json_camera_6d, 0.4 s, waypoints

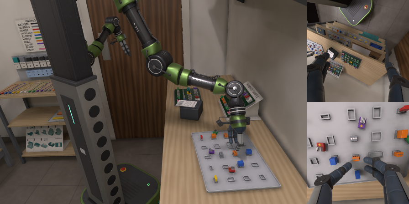R 356 182 942, 10 87 49, -1 -49 87, 27, tips 0 -23 146, 12 22 146, -12 22 147. L -182 -355 1575, 45 89 9, -2 -9 100, 126, tips 0 75 145, 12 -74 147, -12 -74 147. Base. Camera 679, -10 -89 -44
{"right": {"position": [0.356, 0.182, 0.942], "rotation": [-0.995, 0.093, 0.038, -0.013, -0.490, 0.871], "gripper": 0.027, "thumb": [0.000, -0.023, 0.146], "index": [0.012, 0.022, 0.146], "middle": [-0.012, 0.022, 0.147]}, "left": {"position": [-0.182, -0.355, 1.575], "rotation": [-0.893, 0.450, 0.024, -0.020, -0.093, 0.995], "gripper": 0.126, "thumb": [0.000, 0.075, 0.145], "index": [0.012, -0.074, 0.147], "middle": [-0.012, -0.074, 0.147]}, "base": [0.000, 0.000, 0.000]}

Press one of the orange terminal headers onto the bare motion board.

{"right": {"position": [0.358, 0.187, 0.940], "rotation": [-0.995, 0.091, 0.044, -0.006, -0.485, 0.874], "gripper": 0.028, "thumb": [0.000, -0.023, 0.145], "index": [0.012, 0.022, 0.146], "middle": [-0.012, 0.022, 0.147]}, "left": {"position": [-0.183, -0.355, 1.577], "rotation": [-0.893, 0.450, 0.024, -0.020, -0.093, 0.995], "gripper": 0.126, "thumb": [0.000, 0.075, 0.145], "index": [0.012, -0.074, 0.147], "middle": [-0.012, -0.074, 0.147]}, "base": [-0.001, 0.000, 0.000]}
